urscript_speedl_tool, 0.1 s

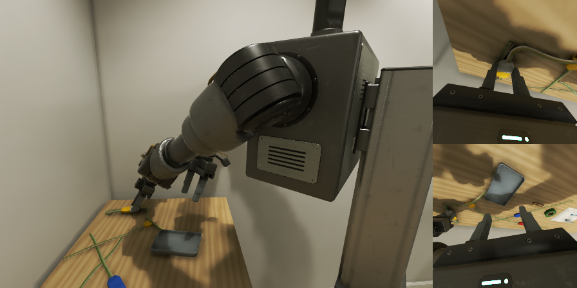R -78 324 638, -33 92 -23, 59 0 -81, 60. L -333 474 809, -52 84 -18, 33 0 -94, 31. Base. Camera 500, 0 24 97, 100 -2 0

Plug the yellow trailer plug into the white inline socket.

speedl(in_tool([0.000, 0.000, 0.000, 0.00, 0.00, 0.00]), a=5) # right
rq_move(115) # right
speedl(in_tool([0.008, 0.029, 0.010, 0.00, 0.00, 0.00]), a=5) # left
rq_move(255) # left
set_base([0.000, 0.000, 0.00])
